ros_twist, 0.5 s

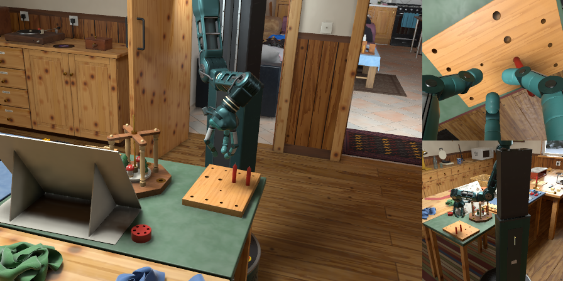R 251 327 929, 0 -1 -100, -89 45 -1, 28, tips 0 -23 152, 19 11 152, -19 11 152. Base. Camera 1148 1248 1502, -62 -68 -38, -75 66 5

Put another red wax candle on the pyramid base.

twist: {linear: {x: -0.093, y: 0.019, z: -0.050}, angular: {x: 0.01, y: 0.00, z: -0.06}}
gripper: {position: 0.028}
thumb: {thumb_x: 0.000, thumb_y: 0.000, thumb_z: 0.000}
index: {index_x: 0.000, index_y: 0.000, index_z: 0.000}
middle: {middle_x: 0.000, middle_y: 0.000, middle_z: 0.000}
cmd_vel: {linear: {x: 0.000, y: 0.000}, angular: {z: 0.000}}
